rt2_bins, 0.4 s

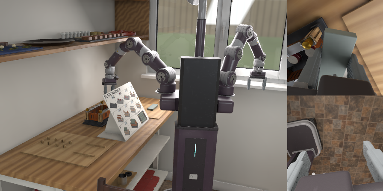R 304 -450 236, 0 0 -100, 0 -100 0, 94. L 276 602 147, -14 1 -99, 56 -82 -9, 46. Base. Camera -1826 182 717, 96 8 -26, 8 -100 2

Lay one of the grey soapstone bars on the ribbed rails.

0 128 128 128 128 128 128 0 76 147 127 128 132 222 155 128 128 128
